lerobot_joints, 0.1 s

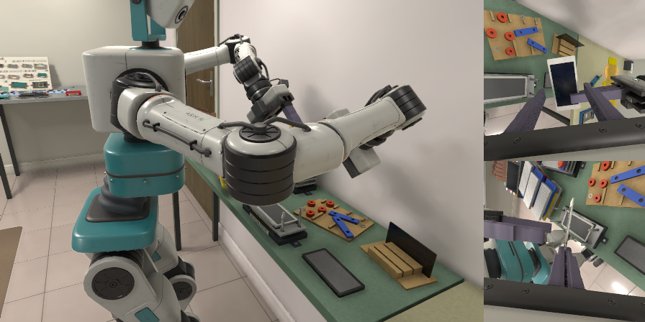R joints 81 62 -74 89 -49 98 3, 397 -232 205, -35 61 -71, 35 -61 -71, 2. L joints 104 12 -95 114 65 -51 -34, 403 -170 225, 35 -61 -71, 35 -61 71, 81. Torso joints 347. Base. Camera 110 -856 500, 21 91 -37, 98 -21 2
{"right_j1.pos": 80.7, "right_j2.pos": 61.6, "right_j3.pos": -74.1, "right_j4.pos": 89.0, "right_j5.pos": -49.3, "right_j6.pos": 97.9, "right_j7.pos": 2.9, "right_grip.pos": 1, "left_j1.pos": 104.0, "left_j2.pos": 11.7, "left_j3.pos": -95.3, "left_j4.pos": 114.0, "left_j5.pos": 65.3, "left_j6.pos": -51.3, "left_j7.pos": -34.0, "left_grip.pos": 63, "t1.pos": 347.1, "forward.pos": 0.0, "left.pos": 0.0, "turn_left.pos": 0.0}

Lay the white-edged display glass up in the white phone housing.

{"right_j1.pos": 80.7, "right_j2.pos": 61.6, "right_j3.pos": -74.1, "right_j4.pos": 89.1, "right_j5.pos": -49.2, "right_j6.pos": 97.8, "right_j7.pos": 3.0, "right_grip.pos": 0, "left_j1.pos": 102.1, "left_j2.pos": 9.2, "left_j3.pos": -96.6, "left_j4.pos": 110.8, "left_j5.pos": 63.2, "left_j6.pos": -50.3, "left_j7.pos": -34.1, "left_grip.pos": 63, "t1.pos": 347.1, "forward.pos": 0.0, "left.pos": 0.0, "turn_left.pos": 0.0}
